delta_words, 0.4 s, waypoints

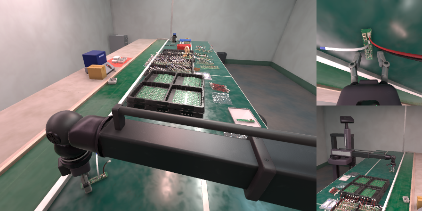R -195 410 255, 0 100 -1, 49 0 -87, 38. Camera 420, 1 52 85, 100 -2 0

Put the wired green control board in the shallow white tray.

R close 38
